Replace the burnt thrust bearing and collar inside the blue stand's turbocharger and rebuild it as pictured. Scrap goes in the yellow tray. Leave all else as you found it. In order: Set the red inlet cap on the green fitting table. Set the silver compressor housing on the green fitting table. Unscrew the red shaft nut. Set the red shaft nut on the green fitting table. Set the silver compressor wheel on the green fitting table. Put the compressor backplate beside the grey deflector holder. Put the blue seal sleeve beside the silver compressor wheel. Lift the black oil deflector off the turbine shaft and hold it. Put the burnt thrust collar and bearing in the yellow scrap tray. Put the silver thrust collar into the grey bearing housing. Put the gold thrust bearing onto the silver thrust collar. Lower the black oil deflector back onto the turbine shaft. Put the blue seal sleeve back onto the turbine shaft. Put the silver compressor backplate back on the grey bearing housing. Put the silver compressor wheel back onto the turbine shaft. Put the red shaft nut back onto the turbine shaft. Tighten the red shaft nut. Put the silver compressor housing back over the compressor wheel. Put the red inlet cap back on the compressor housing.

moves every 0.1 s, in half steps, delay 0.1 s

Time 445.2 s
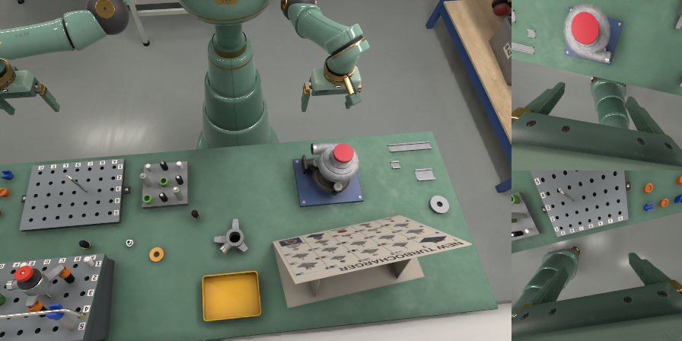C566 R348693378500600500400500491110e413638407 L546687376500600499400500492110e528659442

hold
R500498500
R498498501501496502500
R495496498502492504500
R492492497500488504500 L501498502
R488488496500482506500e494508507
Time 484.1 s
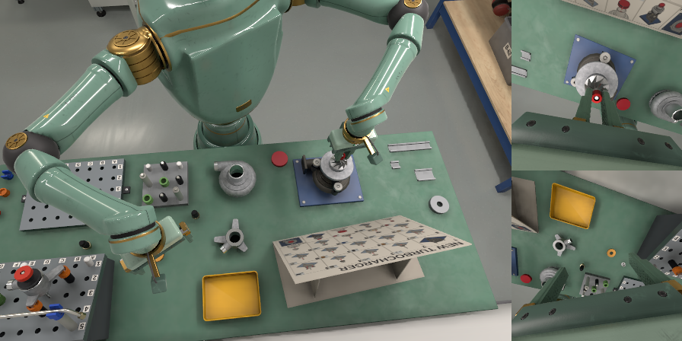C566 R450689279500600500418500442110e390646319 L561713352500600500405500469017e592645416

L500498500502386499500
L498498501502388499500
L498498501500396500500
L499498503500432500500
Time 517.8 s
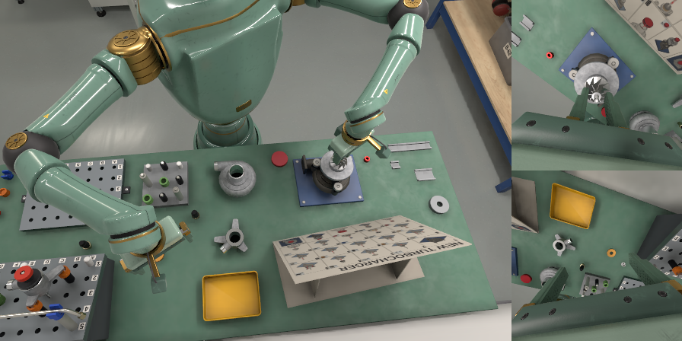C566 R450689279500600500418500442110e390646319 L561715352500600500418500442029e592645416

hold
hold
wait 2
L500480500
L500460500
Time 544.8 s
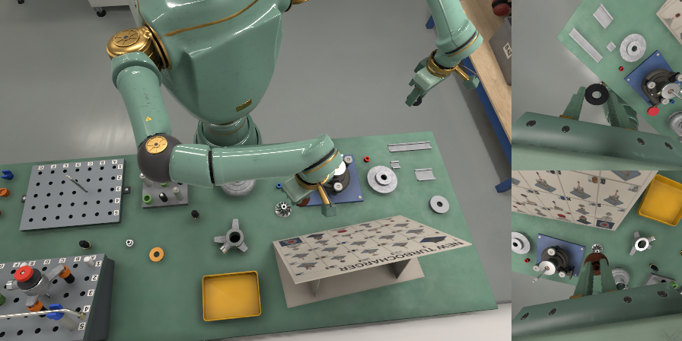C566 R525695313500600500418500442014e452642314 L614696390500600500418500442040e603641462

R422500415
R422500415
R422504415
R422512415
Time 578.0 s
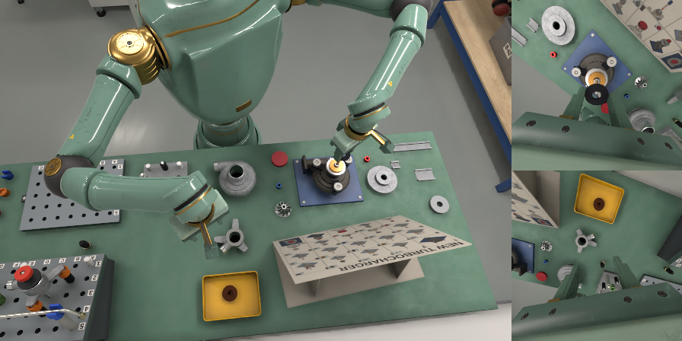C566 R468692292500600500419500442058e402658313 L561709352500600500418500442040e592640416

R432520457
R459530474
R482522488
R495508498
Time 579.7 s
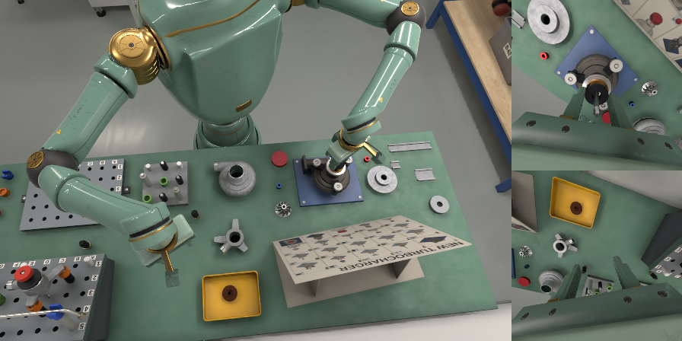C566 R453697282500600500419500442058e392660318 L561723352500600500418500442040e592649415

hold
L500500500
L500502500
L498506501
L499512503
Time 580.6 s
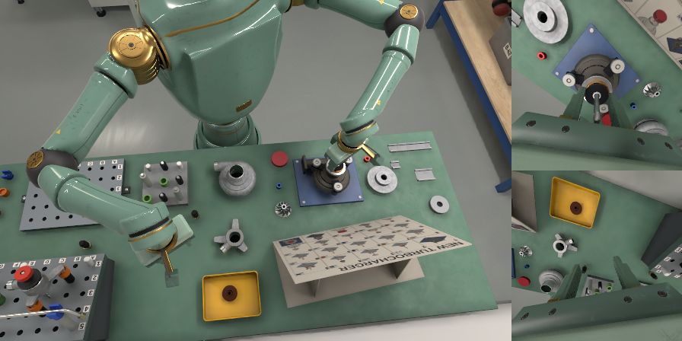C566 R453696282500600500419500442058e392660318 L561726352500600500418500442040e592650414

hold
L500502500500500500516
L500500500
hold
hold
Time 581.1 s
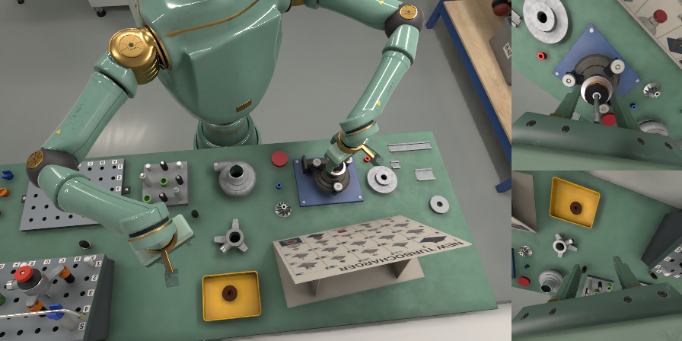C566 R453697282500600500419500442058e392660318 L561726352500600500418500442056e591651414

hold
hold
L500484500
L500468500
L501446502
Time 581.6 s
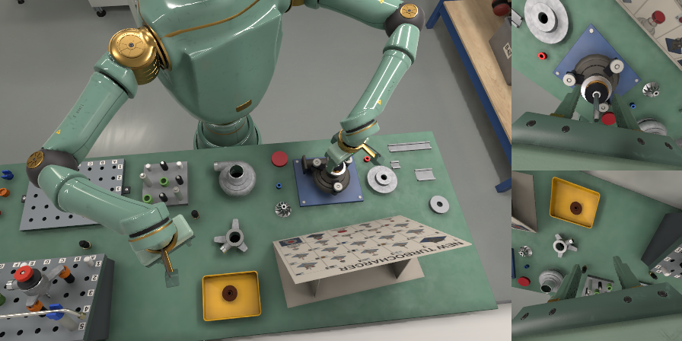C566 R453697282500600500419500442058e392660318 L561724352500600500418500442056e592650414

L499430503
L498420501
L496420500500500500474
L474432495
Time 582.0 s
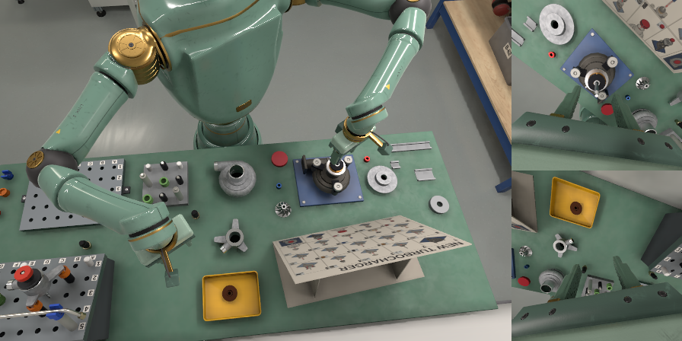C566 R453696282500600500419500442058e392660318 L561709352500600500418500442056e592642416

L449450493
L419476488
L399500486
L394526485
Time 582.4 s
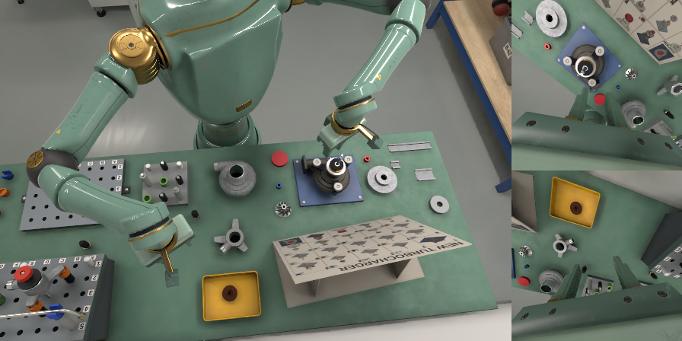C566 R453696282500600500419500442058e392660318 L548701350500600500418500442030e587634412

L400544487
L414564490
L427580491
L445594492
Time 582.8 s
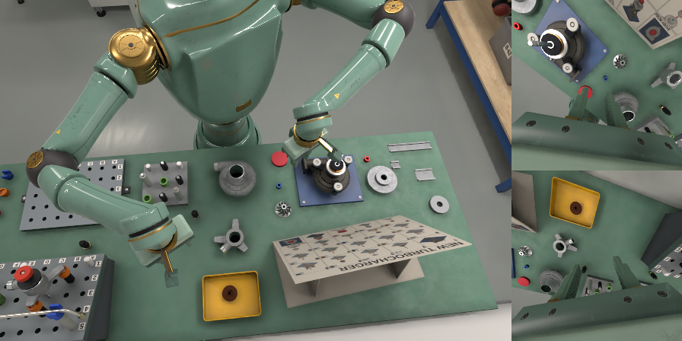C566 R453696282500600500419500442058e392660318 L526714347500600500418500442030e574639397

L459602495
L472608496
L482606499
L491592499
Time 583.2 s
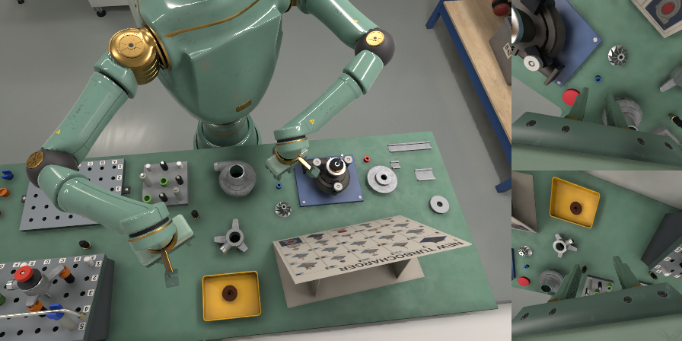C566 R453696282500600500419500442058e392660318 L520734346500600501418500442030e570650392

L498568501
L501536502
L501512502
hold
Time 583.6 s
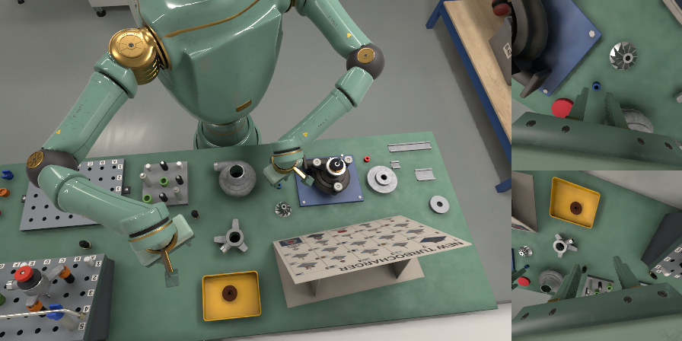C566 R453696282500600500419500442058e392660318 L519745346500600500418500442030e567660391

hold
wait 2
L501516502
L501532502
L501540502
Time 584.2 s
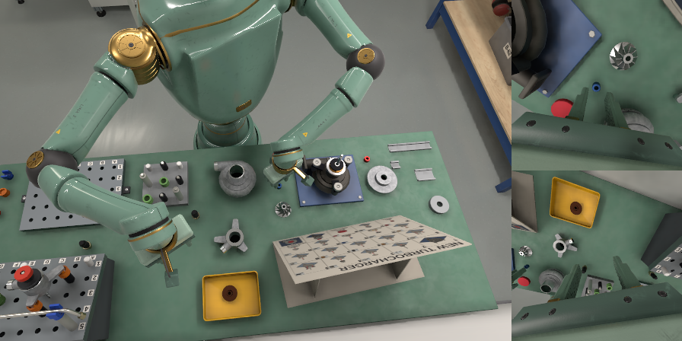C566 R453696282500600500419500442058e392660318 L519747346500600500418500442030e567661391

L502538499
L501530502
L501520502
L500510500
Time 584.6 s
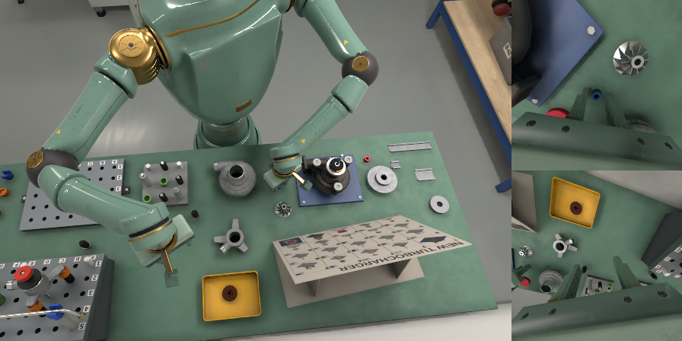C566 R453697282500600500419500442058e392660318 L519755346500600500418500442030e566667391

hold
hold
L498498501500500500477
hold
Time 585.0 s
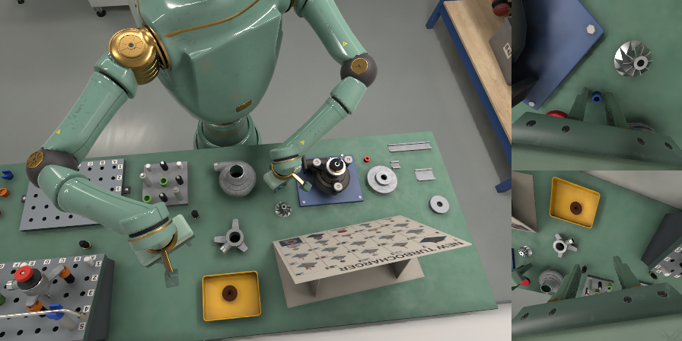C566 R453697282500600500419500442058e392660318 L519756346500600500418500442030e565668391

hold
hold
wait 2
L501474502
L501444502
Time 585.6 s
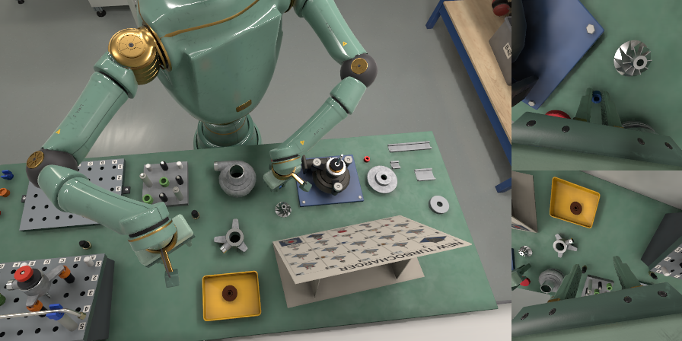C566 R453697282500600500419500442058e392660318 L519756346500600500418500442017e565668391

L503414501
L504394500
L509386501
L519386503
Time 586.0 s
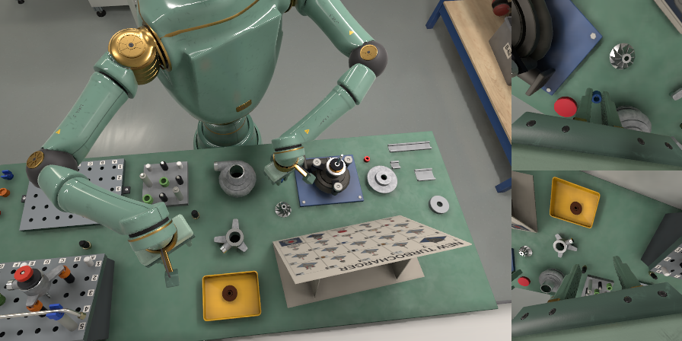C566 R453697282500600500419500442058e392660318 L519740346500600499418499442017e569657392

L533388506
L546392507
L563406511
L579420513
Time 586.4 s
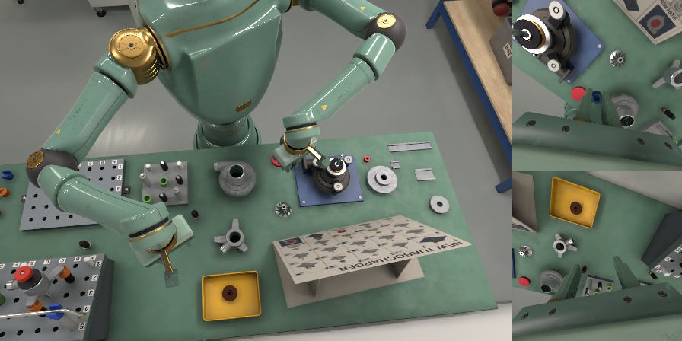C566 R453697282500600500419500442058e392660318 L526716347500600499418499442017e575641397

L595440515
L606458515
L610484515
L604504516
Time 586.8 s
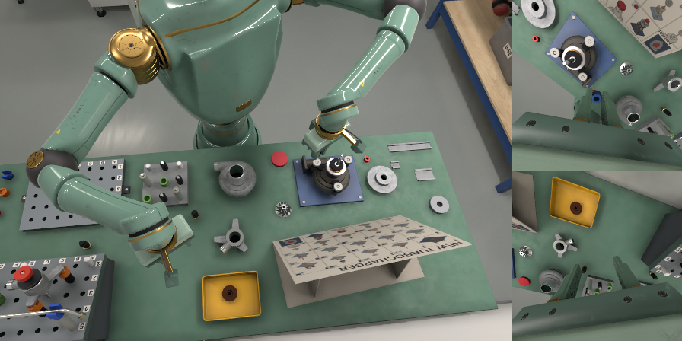C566 R453697282500600500419500442058e392660318 L545703350500600499418499442017e585634409

L572526511
L537538506
L512528502
hold
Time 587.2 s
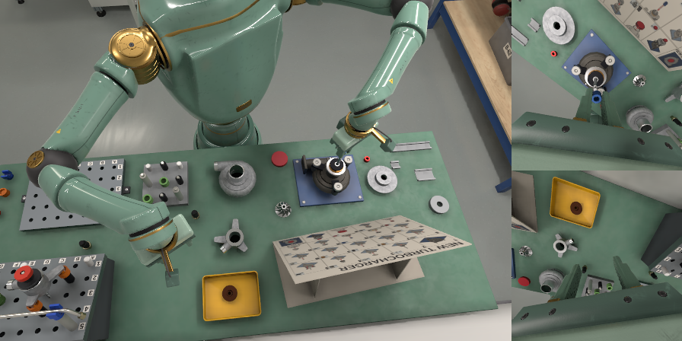C566 R453696283500600500419500442058e392660318 L560707352499600500418500442017e591638416

hold
hold
L501504502
L499508503
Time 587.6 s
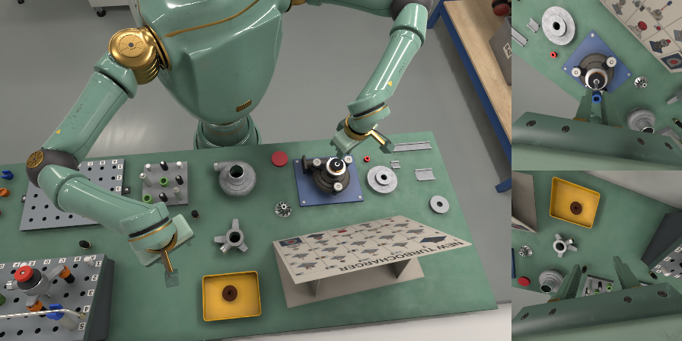C566 R453696282500600500419500442058e392660318 L561708352500600500418500442017e591639416

L499512503
L498518501
L500532500
L500544500
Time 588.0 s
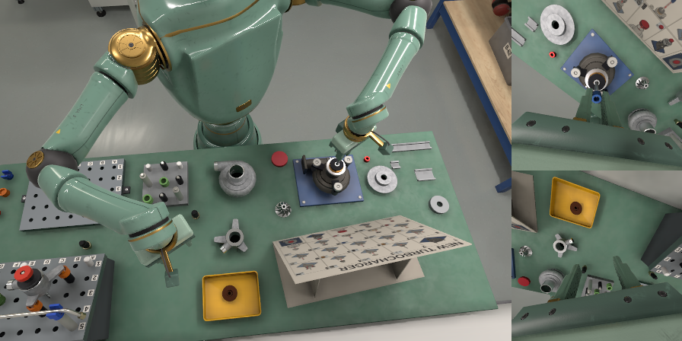C566 R453696282500600500419500442058e392660318 L561711352500600500418500442017e591641416

L501550502
L499548503
L499536503
L498522501
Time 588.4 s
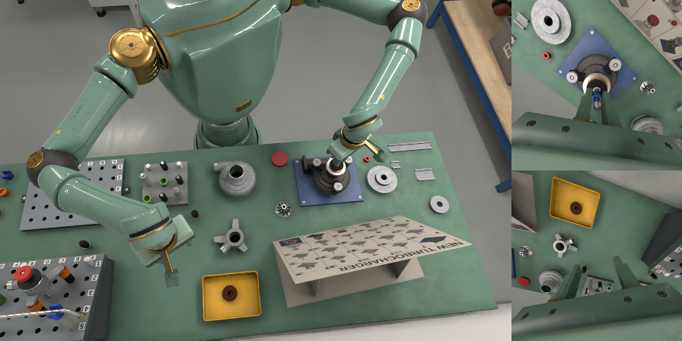C566 R453697282500600500419500442058e392660318 L561721352500600500418500442017e591647415

L500510500
hold
hold
L499500503500500500513
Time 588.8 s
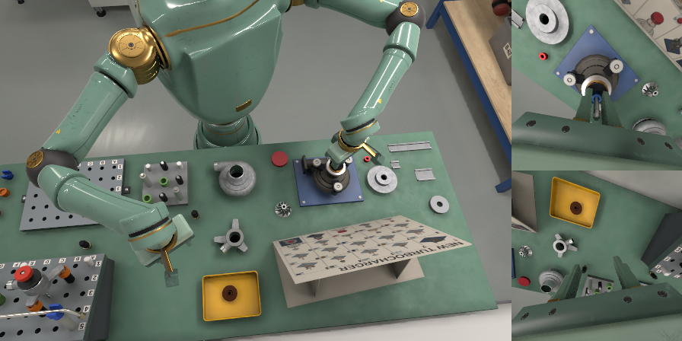C566 R453696282500600500419500442058e392660318 L561724352500600500418500442017e591649414

hold
hold
L500498500
hold
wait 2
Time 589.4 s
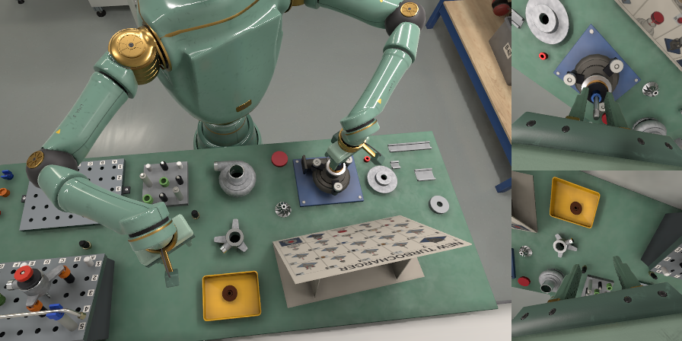C566 R453697282500600500419500442058e392660318 L561724352500600500418500442030e591649414

hold
L500472500
L500442500
L501414502
L503402503500500500537
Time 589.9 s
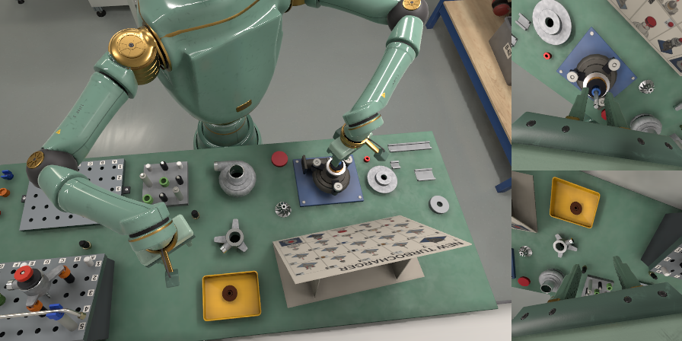C566 R453697282500600500419500442058e392660318 L561714352500600500418500442030e592642416

L524414501
L552442500
L582474499
L601500499
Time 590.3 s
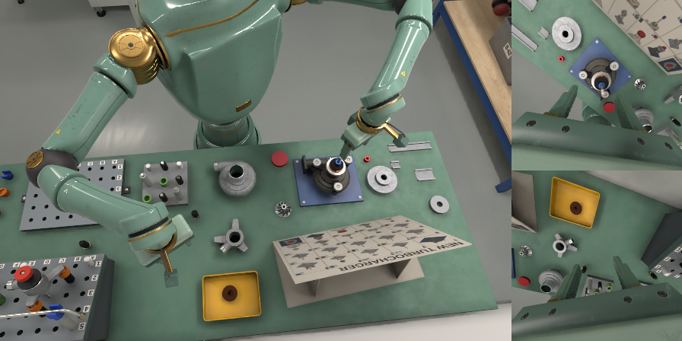C566 R453697282500600500419500442058e392660318 L571701352500600500418500442067e593637420

L608522501
L604538500
L593558500
L581576501
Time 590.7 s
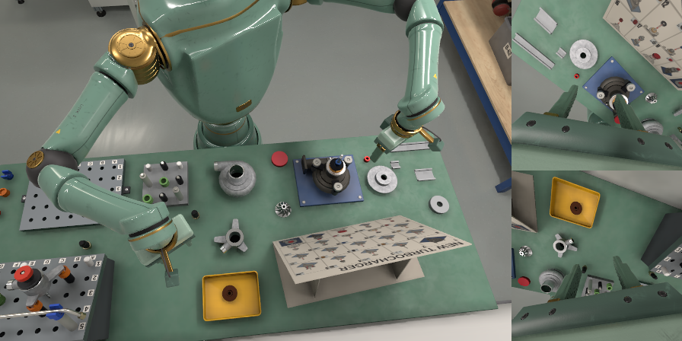C566 R453696282500600500419500442058e392660318 L590706351499600500418499442067e596642423

L564590502
L548600500
L532608500
L520606501
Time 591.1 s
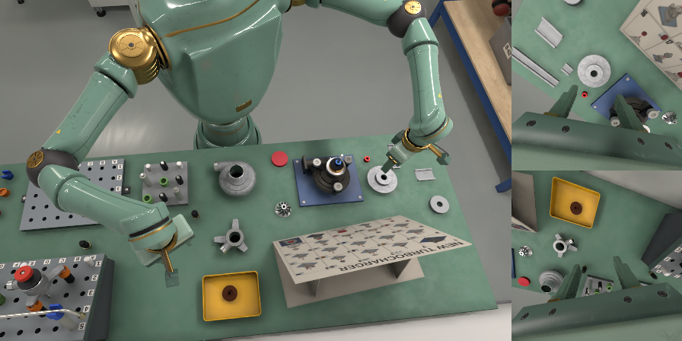C566 R453696282500600500419500442058e392660318 L603726351499600500418500442067e596654422

L509590501
L503568501
L500536500
hold
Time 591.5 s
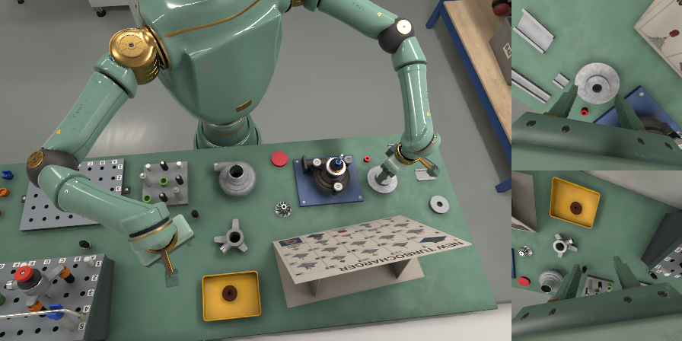C566 R453697282500600500419500442058e392660318 L605743352499600500418500442067e594665420

hold
L498500501
hold
hold
L500522500
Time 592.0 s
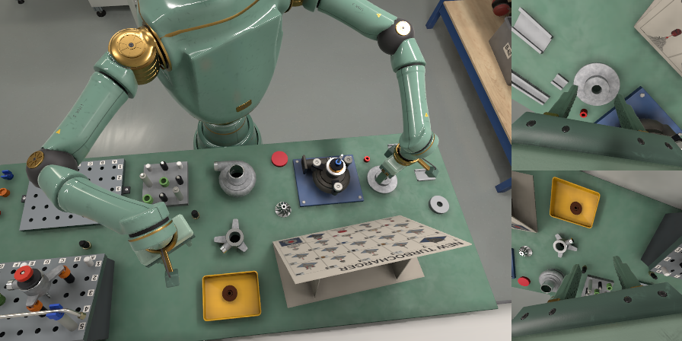C566 R453697282500600500419500442058e392660318 L605744351500600500418500442067e593666419

L500542500
L498542501
L498528501
L500512500
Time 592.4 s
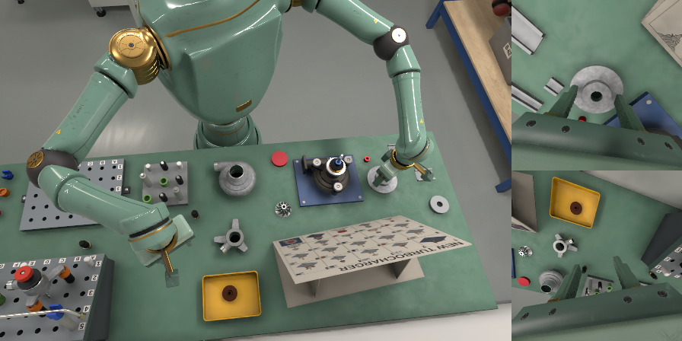C566 R453697282500600500419500442058e392660318 L605751351500600500418500442067e592670418

hold
hold
L499500503500500500473
hold
hold
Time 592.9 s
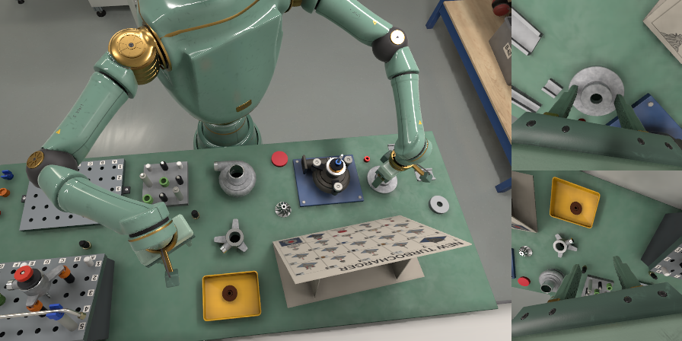C566 R453697282500600500419500442058e392660318 L605752351500600500418500442062e591671418

L500498500
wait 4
L500498500
hold
hold
L500476500e506480498
L500452500
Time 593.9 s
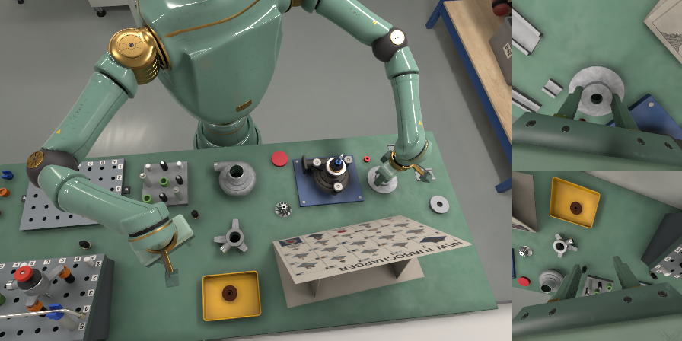C566 R453697282500600500419500442058e392660318 L605752351500600500418500442051e591671418

L500422500
L496404502
L494392500
L485392500
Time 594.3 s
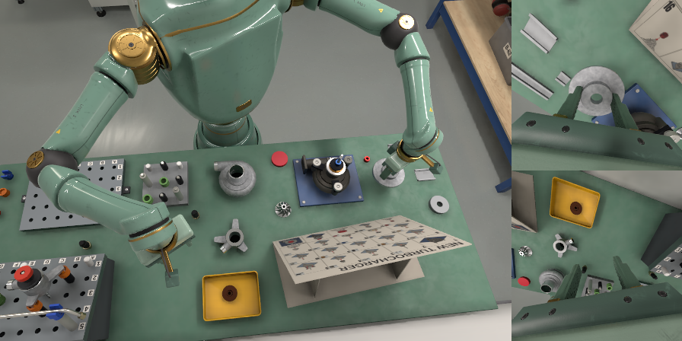C566 R453697282500600500419500442058e392660318 L605735351500600500418500442051e594662420

L476394499
L466398501
L451406503
L438414502e496440500
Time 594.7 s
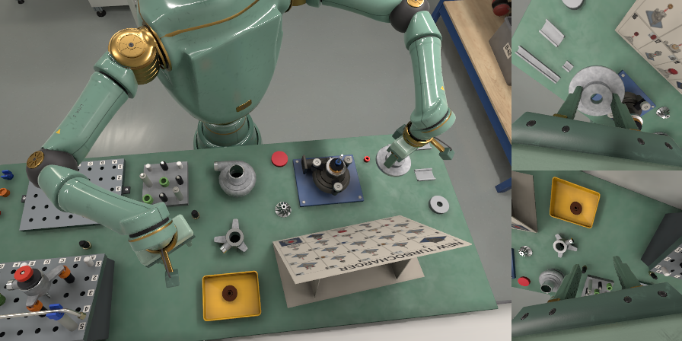C566 R453697282500600500419500442058e392660318 L599714351500600500419500442051e596650423

L423428502
L411442500
L401458502
L397474502
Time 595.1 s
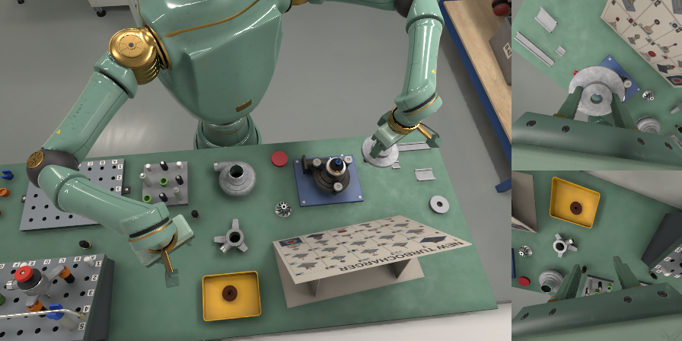C566 R453697282500600500419500442058e392660318 L580699352500600500419500442051e594637422

L399492503
L408508501
L436526503
L468534502
